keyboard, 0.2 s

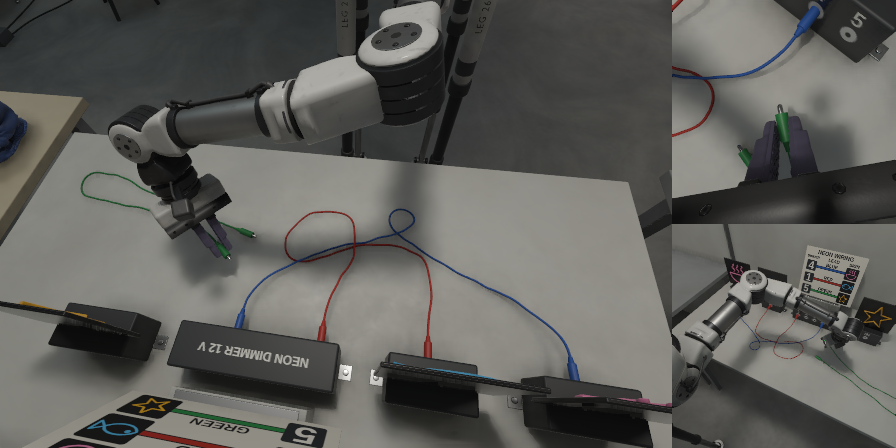R -238 553 245, 24 89 -39, -74 -9 -67, 11. Base. Camera 626, -5 89 46, 100 5 0

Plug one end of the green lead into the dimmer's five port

> d2 r8 s20 e14 j1 x11
